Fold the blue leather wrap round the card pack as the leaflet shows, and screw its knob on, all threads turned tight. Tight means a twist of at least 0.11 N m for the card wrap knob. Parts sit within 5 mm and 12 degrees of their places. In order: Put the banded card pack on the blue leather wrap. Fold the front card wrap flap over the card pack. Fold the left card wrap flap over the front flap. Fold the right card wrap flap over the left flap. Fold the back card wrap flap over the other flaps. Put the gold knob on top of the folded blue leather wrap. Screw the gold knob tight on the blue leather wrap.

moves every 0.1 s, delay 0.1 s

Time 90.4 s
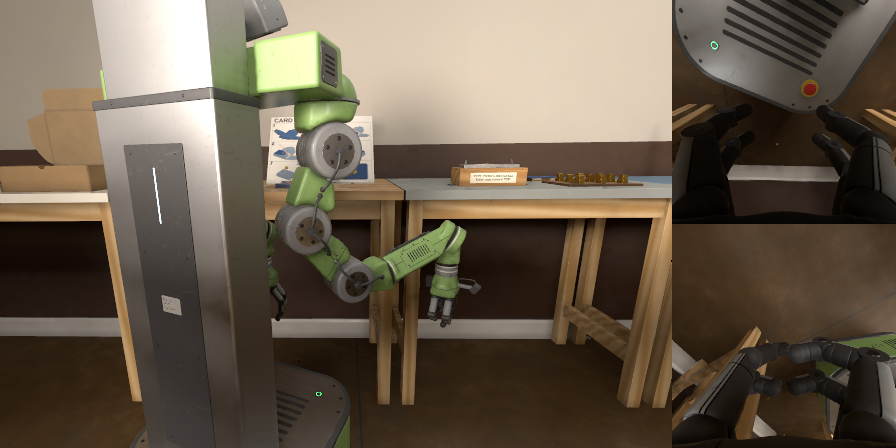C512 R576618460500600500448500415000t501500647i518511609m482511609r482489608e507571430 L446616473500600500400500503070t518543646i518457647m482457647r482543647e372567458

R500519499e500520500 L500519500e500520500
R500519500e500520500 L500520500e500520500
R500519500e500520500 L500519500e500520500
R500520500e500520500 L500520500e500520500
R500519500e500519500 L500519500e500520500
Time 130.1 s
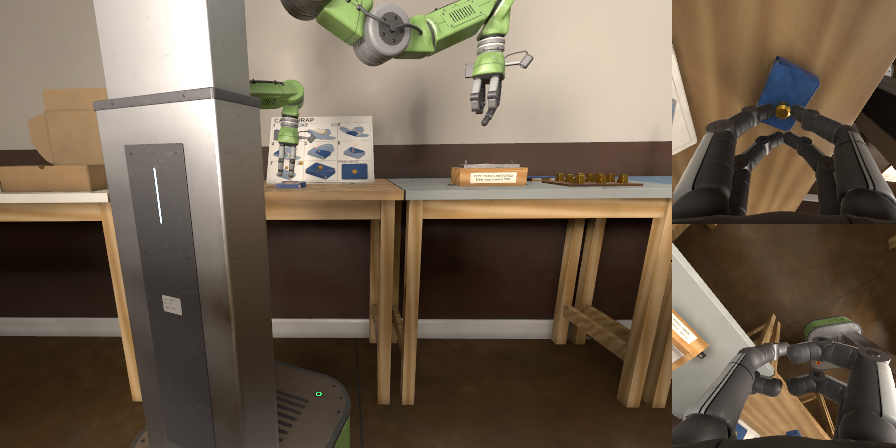C512 R594479460500600500448500415000t501500647i518511609m482511609r482489608e524439435 L458513530488599498515500401015t518514646i518483646m482494646r482507646e414451473

L499500499500498500500
L499502499500495500500
L499502499500494500500
L498502499500495500500
L498504499500497500500
L498506499
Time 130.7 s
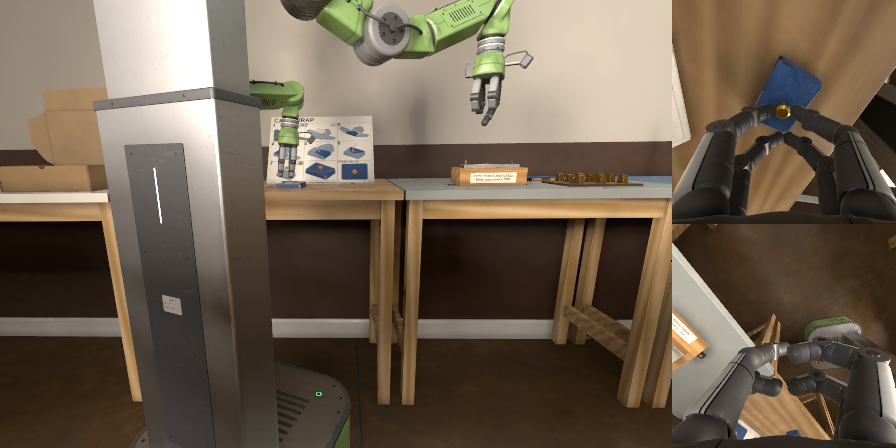C512 R594479460500600500448500415000t501500647i518511609m482511609r482489608e524439435 L458514529488599497522500403015t518514646i518483646m482494646r482507646e414451474

L499505499
L499504499
hold
hold
hold
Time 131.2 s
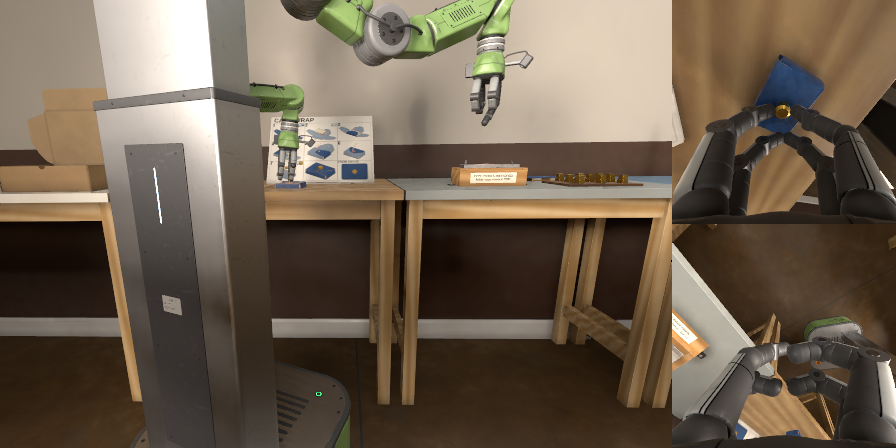C512 R594479460500600500448500415000t501500647i518511609m482511609r482489608e524439435 L458517529488599497523500403016t518514646i518483646m482493646r482507646e414451474

Lt500499499i500502499m500502499r500498499
Lt500501500i500501500m500501500r500499500
Li500499500m500499500r500501500
Lt500501500i500498500m500498500r500502500
Lt500502500i500497500m500497500r500503500
Lt500503500i500497500m500497500r500503500
L499500500t500505500i500495500m500490500r500510500
Lt500503500i500497500m500490500r500510500
Li500500501
Li500503500
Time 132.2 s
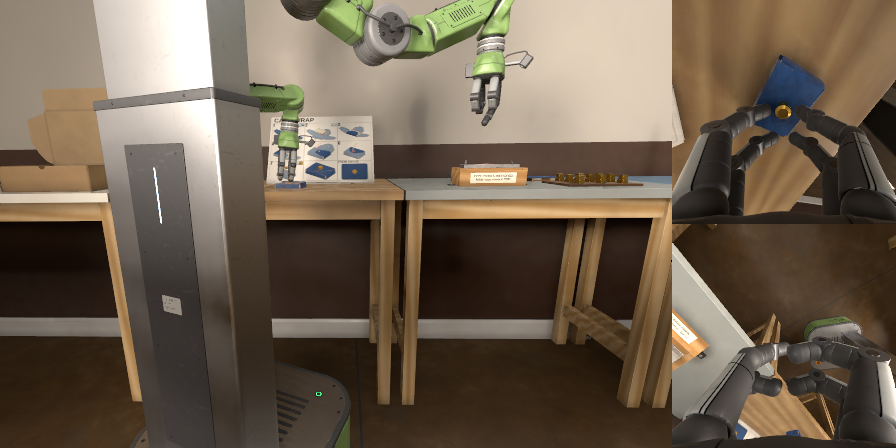C512 R594479460500600500448500415000t501500647i518511609m482511609r482489608e524439435 L458517529488599497523500403026t518520646i518477646m482484646r482516646e414451474

L499498499m500498500
L499494499
L499492499500499498500
L498493500501498495500
L498495500502494493500
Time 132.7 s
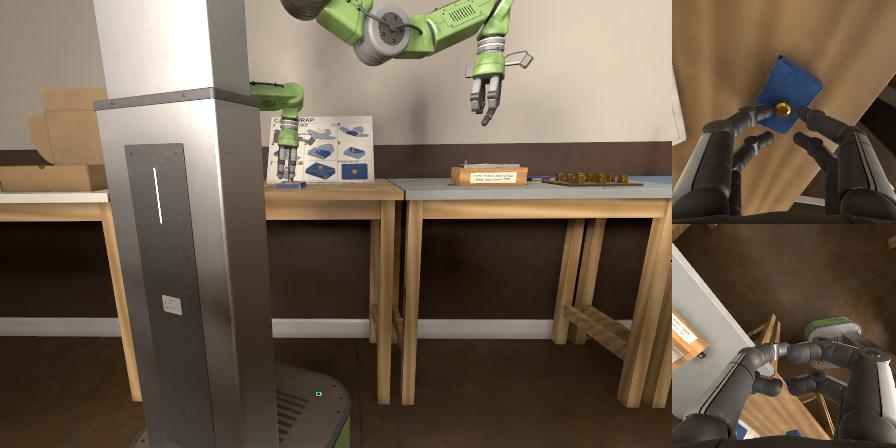C512 R594479460500600500448500415000t501500647i518511609m482511609r482489608e524439435 L458515529489599497524500403024t518520646i518480646m482480646r482519646e413451473

L497498498503487492500
L499499497503477494500
L501500496501469497500
L502500495500464500500
L503501495500462500500
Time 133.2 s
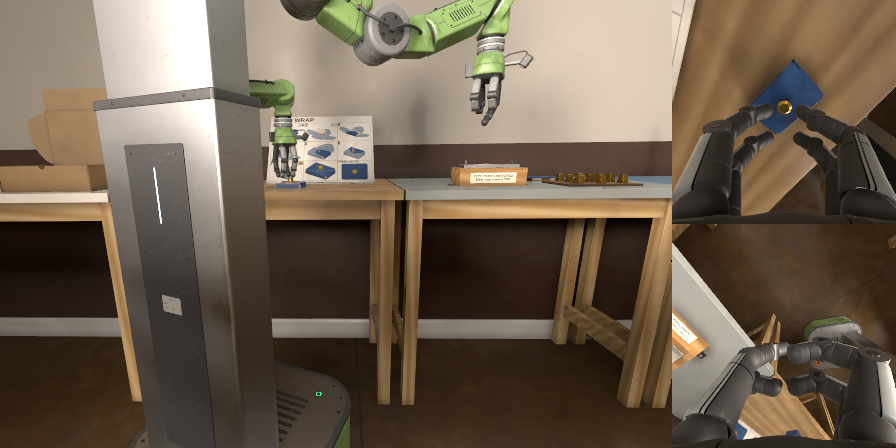C512 R594479460500600500448500415000t501500647i518511609m482511609r482489608e524439435 L458514528500600500553500415024t518520646i518480646m482480646r482519646e409451469

L503501496500471500500
L501500498500486500500
hold
hold
L498500499t500498500i500502500m500502500r500498500
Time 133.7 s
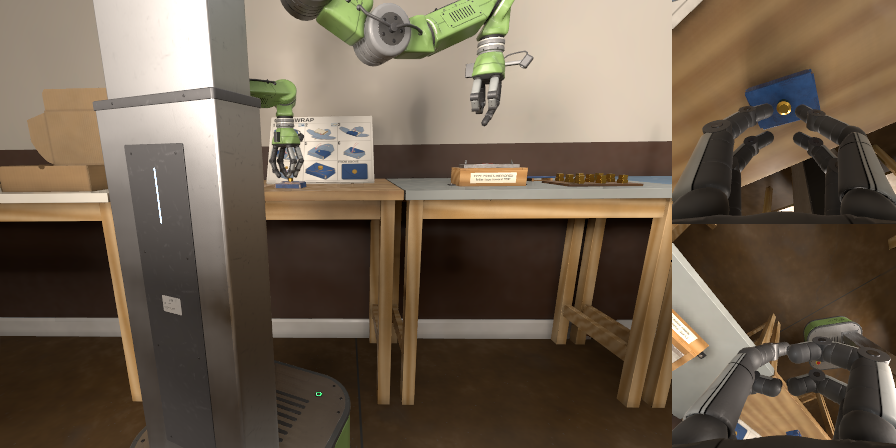C512 R594479460500600500448500415000t501500647i518511609m482511609r482489608e524439435 L459514527500600500583500444024t518520646i518480646m482480646r482519646e409449469

Lt500496500i500504500m500504500r500496500
L498500500i500504500m500504500r500496500
Lt500496500i500504500m500504500r500496500e499504499
Lt500496500i500504500m500504500r500496500
Lt500498500i500504499m500504499r500496499
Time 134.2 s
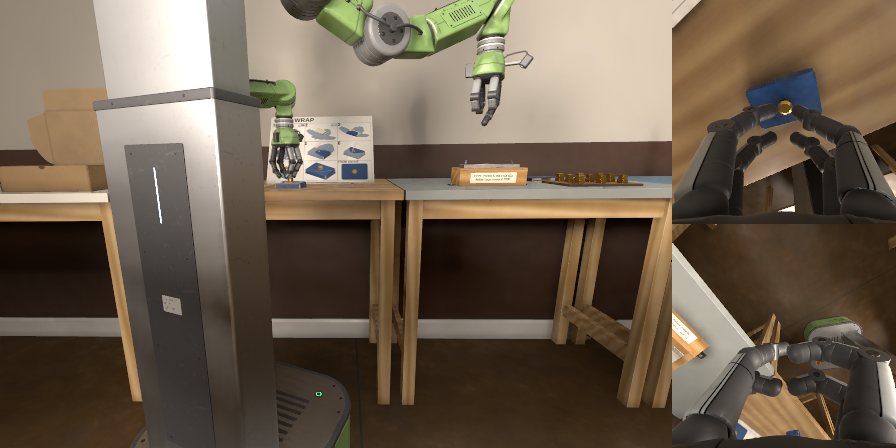C512 R594479460500600500448500415000t501500647i518511609m482511609r482489608e524439435 L459514527500600500582500443014t518515646i518485646m482485646r482515646e409450469

L499499499t500490496i500516494m500516494r500484494
Lt500498499i500503499m500503499r500497499
Lt500492497i500511496m500511496r500489496
Lt500504503i500494503m500495503r500506503
L499500500
Lt500504502
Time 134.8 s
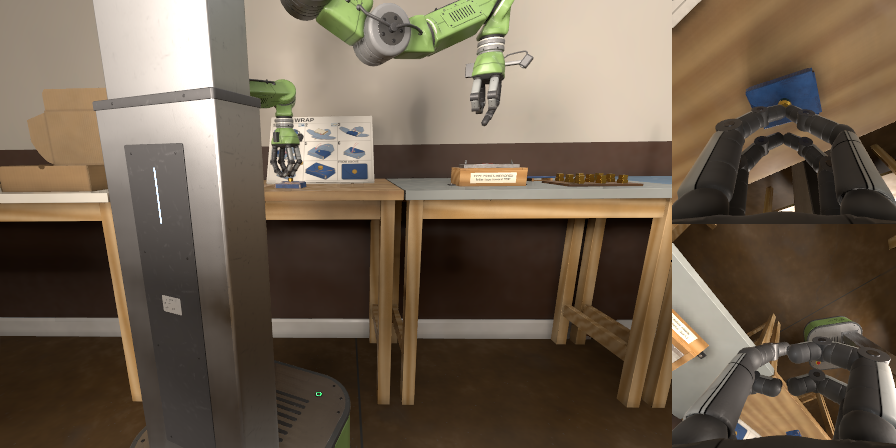C512 R594479460500600500448500415000t501500647i518511609m482511609r482489608e524439435 L459514527500600500582500443000t518508645i518494644m482493645r482507645e409450468

hold
L499501499
L499502499
L499503499
L499504500
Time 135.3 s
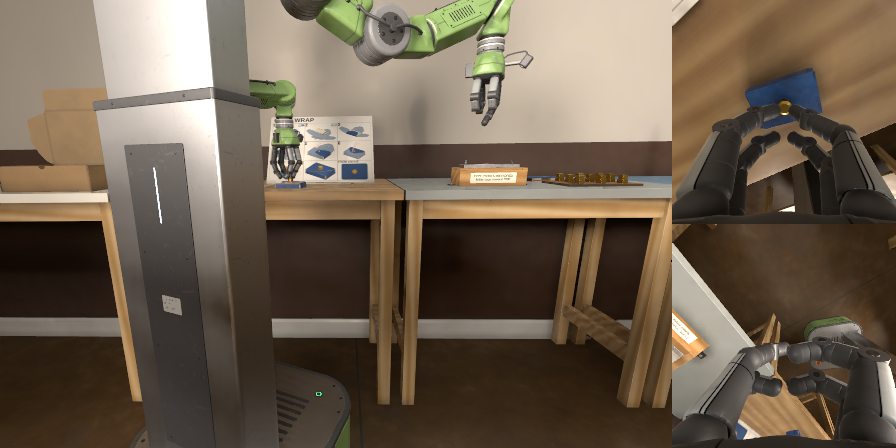C512 R594479460500600500448500415000t501500647i518511609m482511609r482489608e524439435 L459515527500600500582500443008t518512647i518488646m482488647r482512647e409450468

L499504500
hold
L498503499
hold
hold
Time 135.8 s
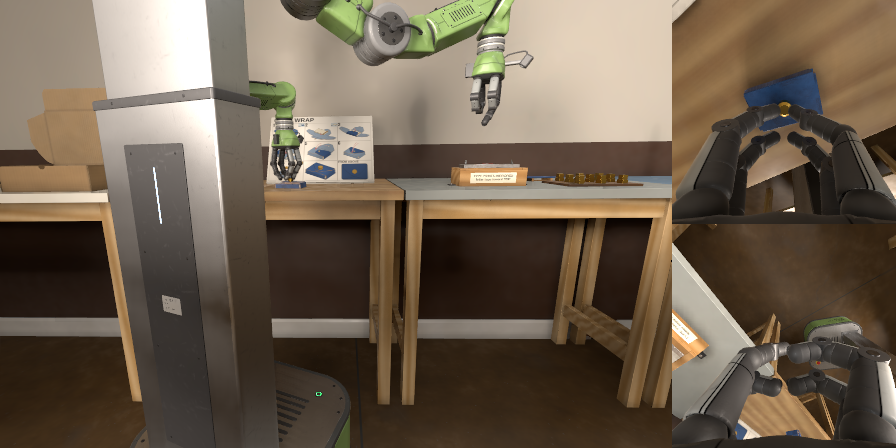C512 R594479460500600500448500415000t501500647i518511609m482511609r482489608e524439435 L459516527500600500582500443008t518512646i518488646m482488647r482512647e409450468

Li500499501m500503500r500497500
Lm500505500r500495500
Lm500506500r500494500
Lm500505500r500494500
Lt500495499i500507498m500507497r500493497
L498503500500502500500t500494498i500508497m500508496r500493496
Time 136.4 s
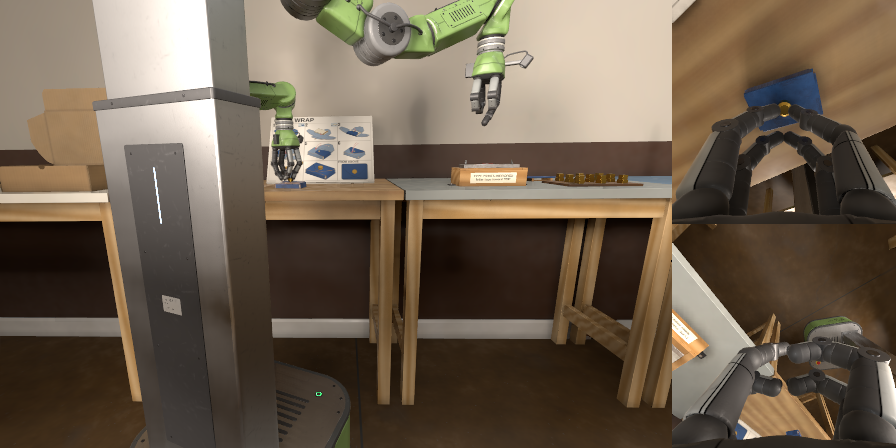C512 R594479460500600500448500415000t501500647i518511609m482511609r482489608e524439435 L459516527500600500582500443008t518512646i518488646m482493647r482507647e409450468

L497503501500513500500
L495503502499526501500
L494503504499540501500
L493503506500551501500
L494503508500555500500
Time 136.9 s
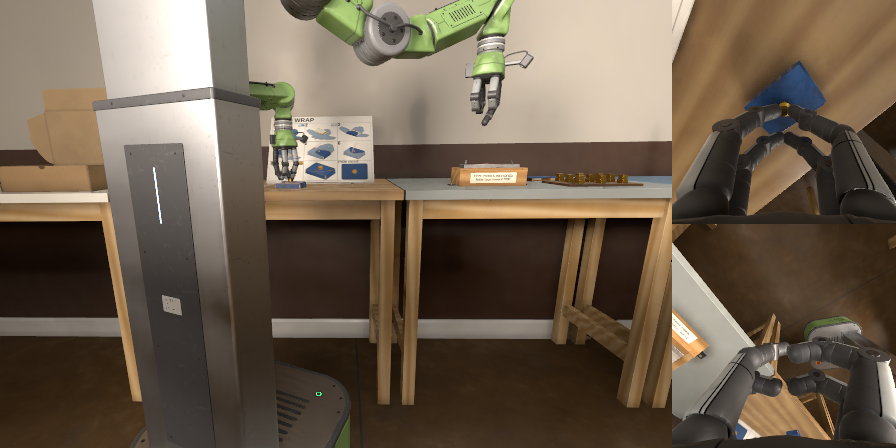C512 R594479460500600500448500415000t501500647i518511609m482511609r482489608e524439435 L458516528500600500550500413005t518511646i518489646m482495646r482507646e409451469

L496503509499556501500
L498503509500556501500
L500503508500557501500
L502503508500557501500
L503503507500556501500
